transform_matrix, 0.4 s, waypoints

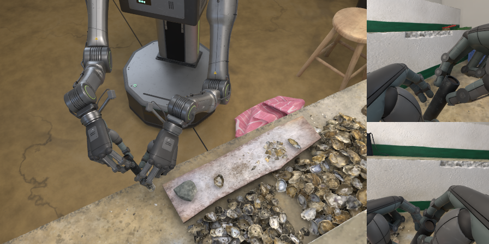R 815 165 289, 0 61 -79, 91 33 26, 18, tips 18 37 147, 29 72 149, 8 73 149, -12 51 67, -26 50 60. L 816 203 240, 40 -47 -79, -91 -33 -26, 43, tips 18 -26 148, 28 -86 149, 7 -86 149, -12 -48 76, -26 -47 69. Camera 1188 490 1153, -54 -20 -82, -32 95 -2
right matrix: -0.415 0.910 0.002 0.815 0.720 0.327 0.612 0.165 0.557 0.255 -0.791 0.289; gripper: 0.018; thumb: 0.018 0.037 0.147; index: 0.029 0.072 0.149; middle: 0.008 0.073 0.149; ring: -0.012 0.051 0.067; little: -0.026 0.050 0.060
left matrix: 0.142 -0.906 0.399 0.816 -0.820 -0.333 -0.466 0.203 0.555 -0.261 -0.790 0.240; gripper: 0.043; thumb: 0.018 -0.026 0.148; index: 0.028 -0.086 0.149; middle: 0.007 -0.086 0.149; ring: -0.012 -0.048 0.076; little: -0.026 -0.047 0.069

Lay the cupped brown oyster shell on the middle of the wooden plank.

right matrix: -0.415 0.910 0.002 0.815 0.720 0.327 0.613 0.165 0.557 0.256 -0.790 0.289; gripper: 0.003; thumb: 0.021 0.061 0.139; index: 0.026 0.060 0.145; middle: 0.007 0.061 0.144; little: -0.026 0.049 0.061
left matrix: 0.142 -0.906 0.398 0.791 -0.820 -0.333 -0.466 0.233 0.555 -0.261 -0.790 0.291; gripper: 0.046; thumb: 0.017 -0.024 0.148; index: 0.028 -0.088 0.149; middle: 0.007 -0.088 0.149; ring: -0.012 -0.048 0.078; little: -0.025 -0.046 0.070
